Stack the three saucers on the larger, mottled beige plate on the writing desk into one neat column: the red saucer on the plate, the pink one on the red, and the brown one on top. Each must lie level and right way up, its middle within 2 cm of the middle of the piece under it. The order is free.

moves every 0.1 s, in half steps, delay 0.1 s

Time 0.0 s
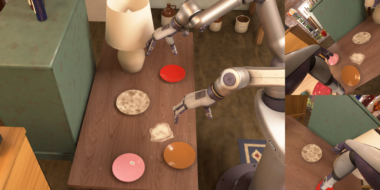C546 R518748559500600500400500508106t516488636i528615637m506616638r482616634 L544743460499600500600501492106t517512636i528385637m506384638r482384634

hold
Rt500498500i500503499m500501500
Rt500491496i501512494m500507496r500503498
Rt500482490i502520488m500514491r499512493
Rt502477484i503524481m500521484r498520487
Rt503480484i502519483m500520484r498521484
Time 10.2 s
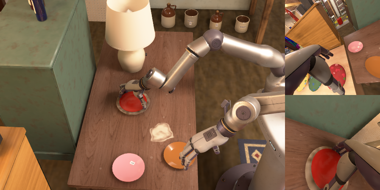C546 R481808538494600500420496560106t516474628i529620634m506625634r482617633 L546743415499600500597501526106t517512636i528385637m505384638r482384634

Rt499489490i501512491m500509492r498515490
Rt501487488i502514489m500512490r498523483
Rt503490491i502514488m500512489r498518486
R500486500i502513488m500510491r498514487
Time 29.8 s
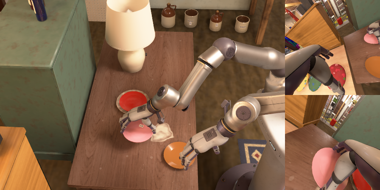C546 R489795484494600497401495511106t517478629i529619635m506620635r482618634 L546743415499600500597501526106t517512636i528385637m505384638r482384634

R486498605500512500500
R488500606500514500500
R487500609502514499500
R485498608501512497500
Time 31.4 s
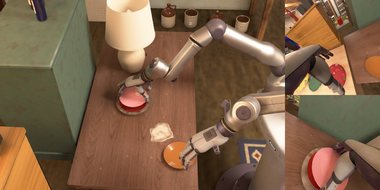C546 R481803540494600498405495530106t517478629i529619635m506620635r482618633 L546743415499600500597501526106t517512636i528385637m505384638r482384634

R498508495
R497510493
R497508493t500504501i500492502r499498500
R498508495
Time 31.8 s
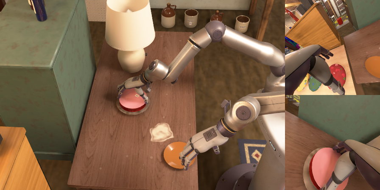C546 R481805538495600498405495531106t517478629i529619635m505620635r482618633 L546743415499600500597501526106t517512636i528385637m506384638r482384634

R499508498
R500510500
R501510502
R500510500
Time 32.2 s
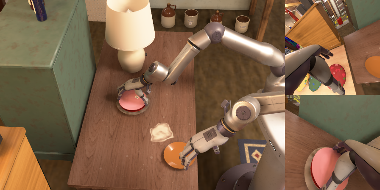C546 R481807538494600498405495531106t517478629i529619634m506620635r482618633 L546743415499600500597501526106t517512636i528385637m505384638r482384634

R500498500t498503501i500492503r499499500
hold
R500500500
Ri500492503r499499500
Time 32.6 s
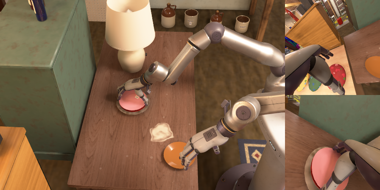C546 R481807538495600498405495531106t517478629i529619635m506620635r482618633 L546743415499600500597501526106t517512636i528385637m505384638r482384634

Ri501493502r499499500
Ri501493502r499499500
Rt498503501i501493502r499499500
Rt498502501i500497501m500499500
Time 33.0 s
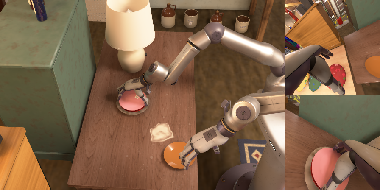C546 R481808538494600498405495531106t517478629i529619635m506620635r482618632 L546743415499600500597501526106t517512636i528385637m505384638r482384634

R500502500t500499500i500501500m500501500r500501500
Rt500499499m500501499
Rt501498499i500502499m500502499r500502499
Rt500498498i500502498m500502498r500503498
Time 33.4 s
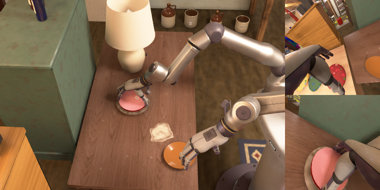C546 R481808538495600498405495531106t516476629i529621635m506621635r482619632 L546743415499600500597501526106t517512636i528385637m506384638r482384634

Rt500496497i500504497m500504497r500504497
Rt499491494i501511491m500511492r499509493
Rt499487487i501511491m500512491r499512491
Rt500487488i502517486m500517486r498520483
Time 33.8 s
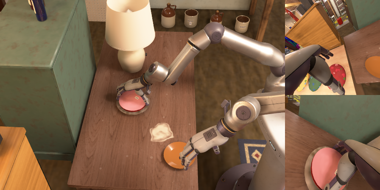C546 R481808538495600498405495531106t516469625i530628629m506629629r481626627 L546743415499600500597501526106t517512636i528385637m506384638r482384634

Rt501493492i502513488m500511490r498516487
R500494500t503496497i501510491m500510491
R500478500r499505496
R503460497
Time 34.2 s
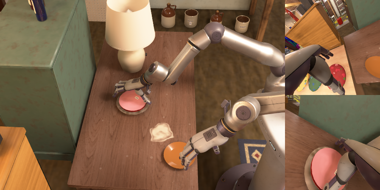C546 R481807538495600498405495531106t516460616i532643615m505644616r479644613 L546743415499600500597501526106t517512636i528385637m506384638r482384634

R509438485
R521430469
R538440443
R550464425
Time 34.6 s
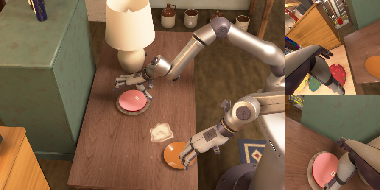C546 R484794533494600498405495531106t517459615i532644615m505646615r479646611 L546743415499600500597501526106t517512636i528385637m505384638r482384634

R554482416
R557492413500502500500
R557498413
R559500412
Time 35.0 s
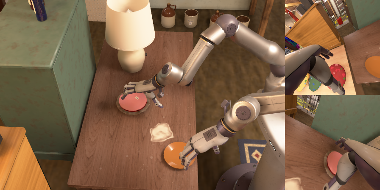C546 R496790515494600498405495532106t517459615i532644615m506646615r479646611 L546743415499600500597501526106t517512636i528385637m506384638r482384634

R556502415
R557502413
R557502413
R557500413
